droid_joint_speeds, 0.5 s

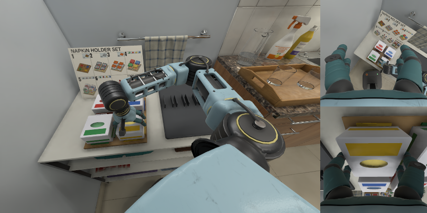R joints 89 41 -89 123 77 -96 26, 410 -130 77, 19 -13 -97, 57 82 0, 112, tips 18 -65 130, 19 66 130, -19 65 131, -19 -64 131. L joints 164 -5 -121 32 -41 100 -56, 445 31 610, 64 -7 -77, -4 -100 6, 112, tips 19 66 131, 19 -66 131, -19 -66 131, -19 66 131. Torso joints 607. Base. Head -41 49. Camera 110 -52 505, 49 -44 -75, -66 -75 0

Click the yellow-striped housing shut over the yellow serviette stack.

[0.08, 0.03, 0.10, 0.01, 0.15, -0.09, -0.01, 0.00, 0.000, -0.061, -0.018, 0.000, 0.086, -0.018, 0.000, 0.086, -0.017, 0.000, -0.088, -0.017, 0.01, 0.01, 0.00, 0.02, 0.00, 0.00, 0.01, 0.00, 0.000, 0.000, 0.000, 0.000, 0.000, 0.000, 0.000, 0.000, 0.000, 0.000, 0.000, 0.000, 0.000, 0.000, 0.000, 0.000, 0.00, 0.00]
